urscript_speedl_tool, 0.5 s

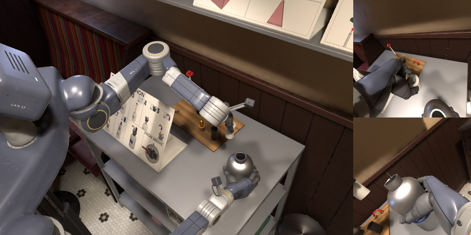R 138 928 611, 10 31 95, 99 -1 -10, 90, tips 17 -10 123, 22 95 125, 5 95 125, -12 96 122, -27 91 108. L 110 782 706, 27 96 1, 4 0 -100, 15, tips 15 -25 124, 15 -66 126, 7 -45 63, -10 -43 56, -22 -42 51. Base. Camera 1902, -8 71 70, 99 11 0

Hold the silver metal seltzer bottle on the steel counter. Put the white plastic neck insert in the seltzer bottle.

speedl(in_tool([0.000, 0.000, 0.000, 0.00, 0.00, 0.00]), a=5) # right
rq_move(56) # right
set_thumb([-0.002, -0.003, 0.000]) # right
set_index([0.000, 0.000, 0.000]) # right
set_middle([0.000, 0.000, 0.000]) # right
set_ring([0.000, 0.000, 0.000]) # right
set_little([0.000, 0.000, 0.000]) # right
speedl(in_tool([0.046, 0.160, -0.039, -0.18, 0.01, 0.62]), a=5) # left
rq_move(253) # left
set_thumb([0.000, 0.004, 0.000]) # left
set_index([-0.001, -0.005, 0.000]) # left
set_middle([0.000, 0.000, 0.000]) # left
set_ring([0.000, 0.000, 0.000]) # left
set_little([0.000, 0.000, 0.000]) # left
set_base([0.000, 0.000, 0.000])
